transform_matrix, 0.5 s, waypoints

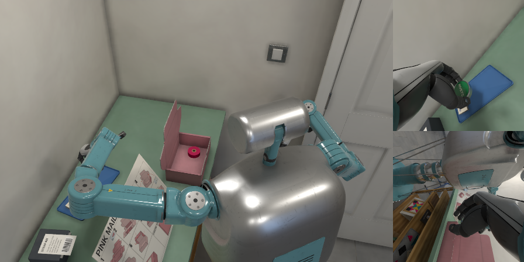R 361 -243 972, 32 55 -77, -72 67 18, 22, tips 15 28 124, 21 66 125, 4 65 125. L 532 455 997, 0 -1 -100, -74 -67 1, 42, tips 15 -17 124, 22 -74 125, 4 -74 125. Base. Camera -505 495 2085, 66 -30 -68, -40 -91 1
right matrix: -0.617 -0.718 0.321 0.361 -0.497 0.672 0.549 -0.243 -0.610 0.179 -0.772 0.972; gripper: 0.022; thumb: 0.015 0.028 0.124; index: 0.021 0.066 0.125; middle: 0.004 0.065 0.125
left matrix: 0.671 -0.742 -0.002 0.532 -0.742 -0.671 -0.008 0.455 0.004 0.007 -1.000 0.997; gripper: 0.042; thumb: 0.015 -0.017 0.124; index: 0.022 -0.074 0.125; middle: 0.004 -0.074 0.125
base: 0.000 0.000 0.000

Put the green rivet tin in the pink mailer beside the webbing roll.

right matrix: -0.617 -0.718 0.321 0.361 -0.497 0.672 0.548 -0.243 -0.610 0.179 -0.772 0.972; gripper: 0.023; index: 0.021 0.066 0.126
left matrix: 0.653 -0.756 0.047 0.507 -0.758 -0.652 0.040 0.385 0.001 -0.062 -0.998 1.121; gripper: 0.027; thumb: 0.016 -0.033 0.122; index: 0.021 -0.064 0.124; middle: 0.004 -0.069 0.124
